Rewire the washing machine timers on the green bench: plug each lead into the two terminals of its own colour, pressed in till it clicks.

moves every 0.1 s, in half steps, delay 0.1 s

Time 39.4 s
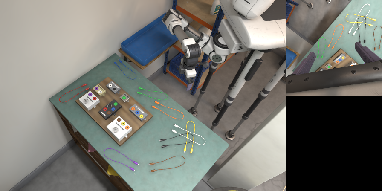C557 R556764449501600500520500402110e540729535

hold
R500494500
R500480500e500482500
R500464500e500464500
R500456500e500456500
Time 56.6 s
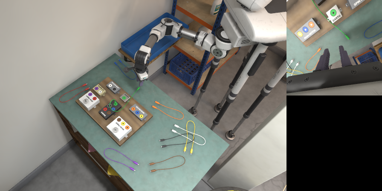C557 R496803473500600500453500588028e537757552

R493554566519444477500e502476500
R476568551517452483500
R471586533514464489500
R479594519508478496500
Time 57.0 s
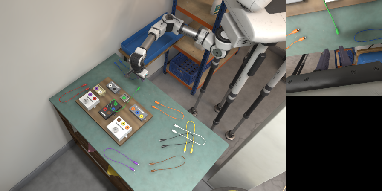C557 R496814488513598517421500561028e538753553

R488594508504490498500
R496580502
R500556498
R500532500
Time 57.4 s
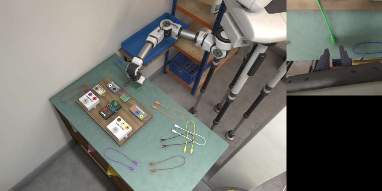C557 R493834490514596522415501552028e536762550

R500512500
hold
hold
R500500500
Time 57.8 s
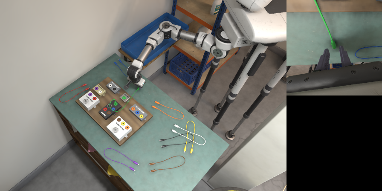C557 R493838490514597522415500553028e536764550

R500500500502498500500
R500504500508498496500
R500506500514500491500
R500508498518500489500
R500508498520500489500
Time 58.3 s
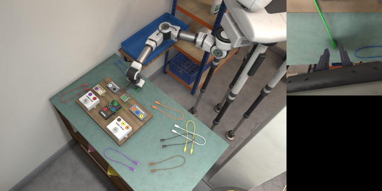C557 R493839490517595527415500552028e534764546

R500508500520500489500
R500510500518500489500e484498455
R500508498516500489500e486488455
R500506498518500489500e486484449
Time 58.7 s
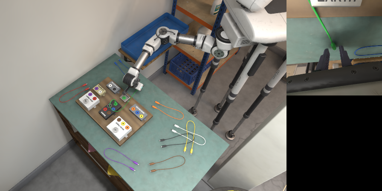C557 R493840490524589539415500552028e530764536

R500508500516500491500
R500510500510500496500e493496470
R500510500
R500510500
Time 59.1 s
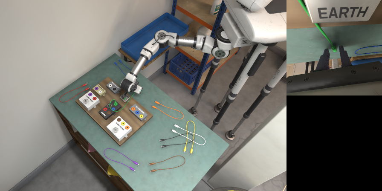C557 R493843490530582549415500552028e528762527

R500512500
R500512500
R500500500
hold
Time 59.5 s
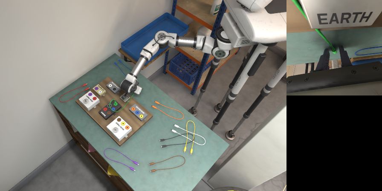C557 R493844490530582549415500552028e528763527

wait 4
R500500500500500500472
hold
hold
hold
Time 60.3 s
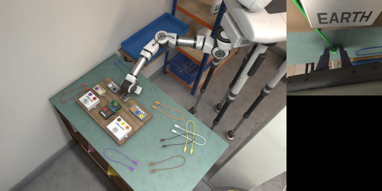C557 R493844490530582549415500552028e528762527

hold
hold
hold
hold
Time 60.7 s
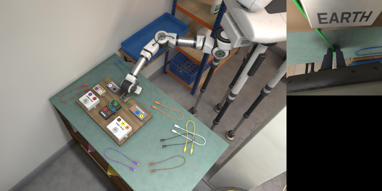C557 R493844490530582549415500552011e528762527

R500498498
R500486498498500500500e498478498
R500470500496500502500
R500444502490500506500e507446528
R500422502480502511500
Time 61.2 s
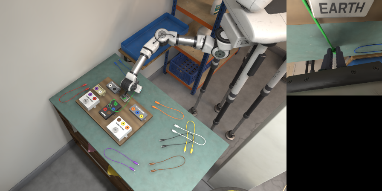C557 R493839490529583547415500552011e528759527

R500402500469502517500
R498396498459504524500
R492402490451506530500
R485418485447510534500e559488608
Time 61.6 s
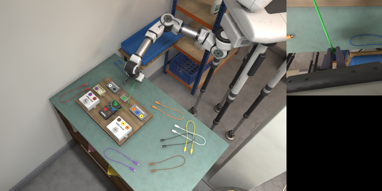C557 R492818489515596524416500554011e534744544

R479436477445512536500
R471452469446514538500
R462460460446516542500
R454466452446518542500
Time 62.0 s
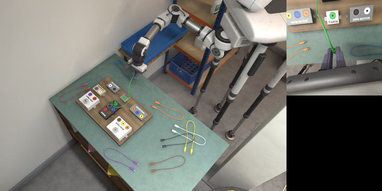C557 R487805484487598484421500562011e546744564

R444478444450516542500
R439494438456514540500
R443520440465510531500
R450550450477508523500
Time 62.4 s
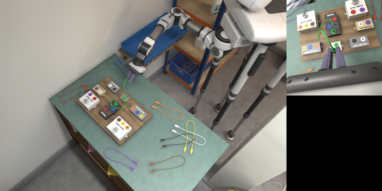C557 R475801472456578456429500570011e552755572

R465580465487506515500
R481598481
R494596492498500502500
R498580498
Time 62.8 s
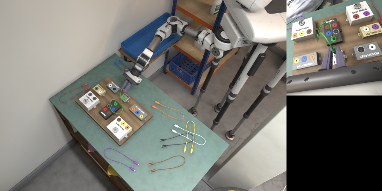C557 R469818465448570451431500572011e550769569

R500554500
R500530500
R500514500
hold
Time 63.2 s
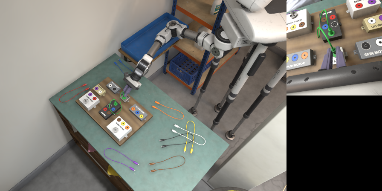C557 R469828465448570450431500572011e550777568

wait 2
R500502500
R500504500
R500508498
R500510498
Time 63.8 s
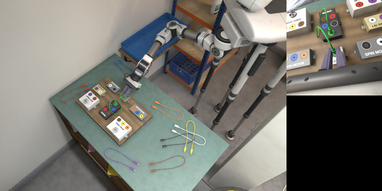C557 R469829465448570450431500572011e550778568

R500510500
R500510500
R500512500
R500512500
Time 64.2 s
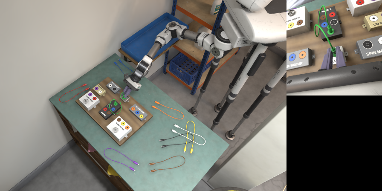C557 R469831465448570450431500572011e550779568

R500514502
R500518500
R500520500
R500522500
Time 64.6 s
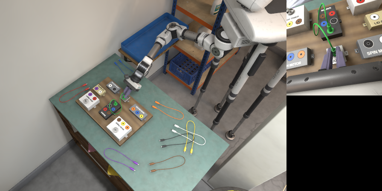C557 R469833465448569450431500572011e551781568

R500524500502502498500
R500524500
R500528500
R500532500
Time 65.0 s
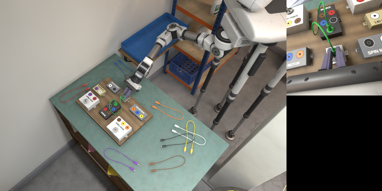C557 R469834465447569450431500573011e551782568

R500538500
R498504500502500498500
R498504500504500496500
hold
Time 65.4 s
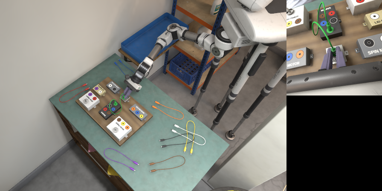C557 R469834465446567449431500573011e552783568

hold
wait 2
R500502500500500500500
hold
hold
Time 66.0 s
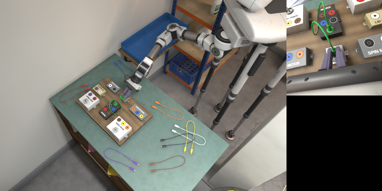C557 R469834465447569450431500573011e551782568

hold
R500500500
hold
hold
hold
R500500500500500500510
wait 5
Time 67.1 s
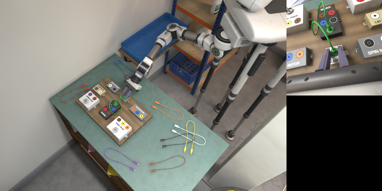C557 R469834465447569450431500573021e551782568

hold
R504496504
R510490510502500498500
R517472515506500494500
R521450521510500490500
R521424521515500483500
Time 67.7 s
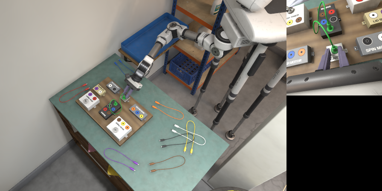C557 R470832466448570451431500573021e552779569

R517404517523500475500
R516398499531494469500
R515402479535486467507
R520420453533472471500
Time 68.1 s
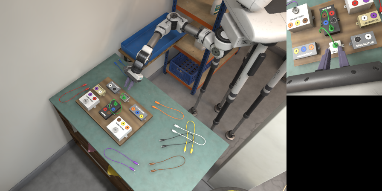C557 R475812470462585464430500572021e547758567

R527446433529458477500
R532474413525446485500
R536494398522436489500
R537508390520432493500
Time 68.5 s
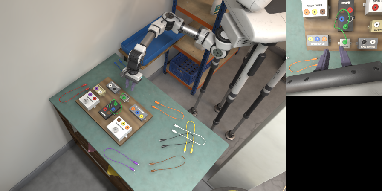C557 R479799459484596476415500553028e535745547

R537516390520432495500
R538522392522432499500
R538530392520432501500
R536536392520432503500
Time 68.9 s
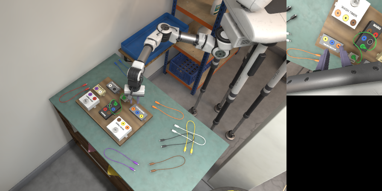C557 R487801436499599487400500505028e528745520

R536540394520432507500
R536542394518432511500
R536542392516432511500
R535542390515432513500
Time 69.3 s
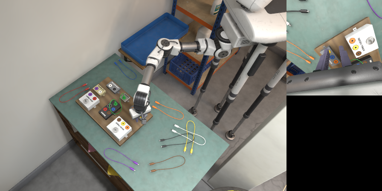C557 R496810409497600505414500449028e529748492

R537544390513432515500
R538544392511432518500
R537542390509432520500
R536544392507432520500
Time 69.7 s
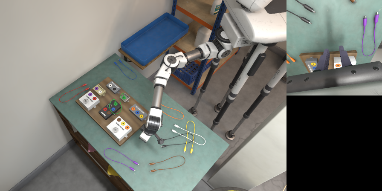C557 R504820385483598510450500413028e537753466

R534548399503434520500
R529552417501442518500
R521552437499454516500
R510544460496468510500
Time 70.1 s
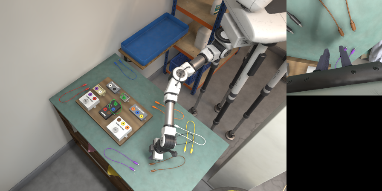C557 R512830364466594502496501400028e548759450

R505534480498482506500
R502520492498492502500
hold
hold
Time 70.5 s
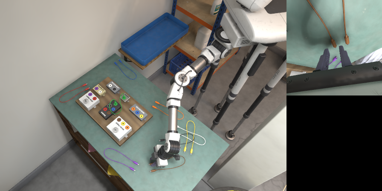C557 R514838358461592495513500401028e550763448

hold
R500502500500500504500
R500504500499498514500
R500506500497494520500
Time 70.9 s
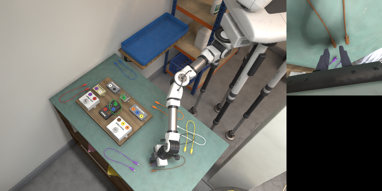C557 R513838358460592495513500401028e550763448

R500508500495494522500
R500508500495496522500
R500508500497496522500
R500506500497496520500
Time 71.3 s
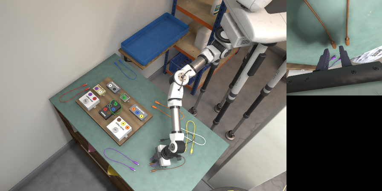C557 R514839358447584491517499401028e549761450

R500508500495496520500
R500508500495496520500
R500508498497496518500
R500508498499496512500
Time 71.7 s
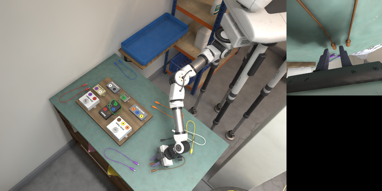C557 R513841358434574486520499402028e549761449

R500512500
R500512502
R500512500
R500510500
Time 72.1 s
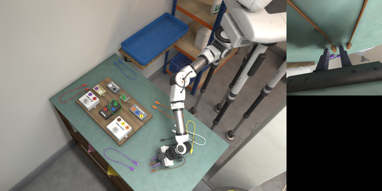C557 R513843358431571485522500402028e550762449

R500500500
hold
hold
hold
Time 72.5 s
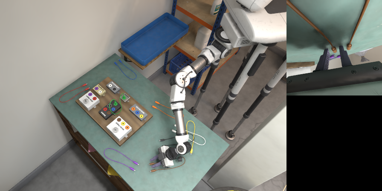C557 R513843358431570485522500402028e550762448

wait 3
R500502498500502500472
hold
R500502500500500500500
hold
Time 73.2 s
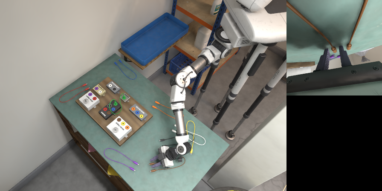C557 R513843358431570485521500402027e550763448

hold
hold
R500500498
R500490498
R500474502500500496500
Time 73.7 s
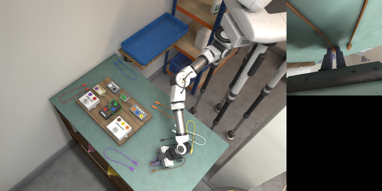C557 R513843358431570485521500402011e550762448

R502448508502506490500
R504424512503512480500
R507404520507518468500
R509390528506524456500
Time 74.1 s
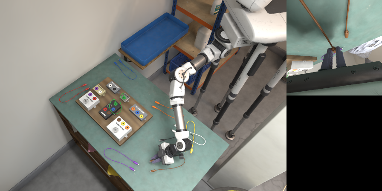C557 R514833359436576488517499401011e548756451

R515384531504528448500
R515382535502530442500
R515380535500532440500
R515380535496532440500
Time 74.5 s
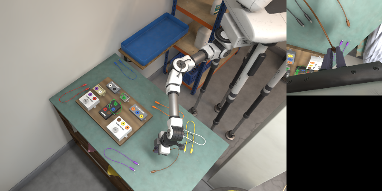C557 R517805367472596501494499400011e545745455

R517382535492532442500
R517382535488532442500
R517390533486530445500
R515408533484528449500
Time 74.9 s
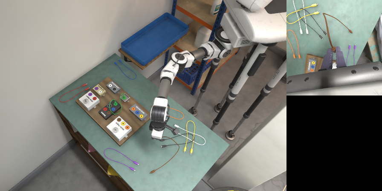C557 R521779374515599494470499405011e544739460

R509444530484526459500
R497484528487524469500
R475524531489526478500
R452548540491532484500
